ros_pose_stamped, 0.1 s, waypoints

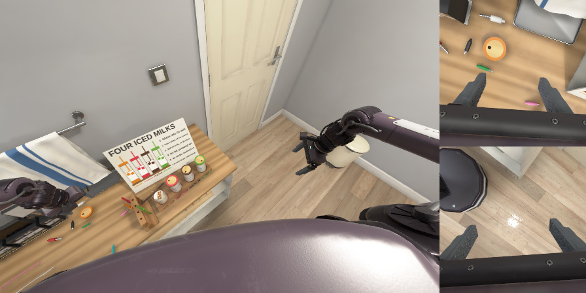R 387 -418 250, 9 25 -97, 94 -34 0, 110. L 401 567 154, 15 16 -98, 66 -75 -2, 79. Base. Camera 125 -12 832, 57 -10 -82, -18 -98 0
right_pose: {position: {x: 0.3865, y: -0.4182, z: 0.2505}, orientation: {x: -0.813, y: -0.567, z: -0.108, w: 0.077}}
right_gripper: {position: 0.1100}
left_pose: {position: {x: 0.4005, y: 0.5666, z: 0.1540}, orientation: {x: -0.930, y: -0.349, z: -0.100, w: 0.047}}
left_gripper: {position: 0.0795}
base: {forward: 0.0000, left: 0.0000, turn_left: 0.000}

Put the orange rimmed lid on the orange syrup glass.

right_pose: {position: {x: 0.3864, y: -0.4187, z: 0.2503}, orientation: {x: -0.813, y: -0.567, z: -0.108, w: 0.077}}
left_pose: {position: {x: 0.3963, y: 0.6108, z: 0.1036}, orientation: {x: -0.921, y: -0.370, z: -0.110, w: 0.050}}
left_gripper: {position: 0.0755}
base: {forward: 0.0002, left: -0.0009, turn_left: 0.000}
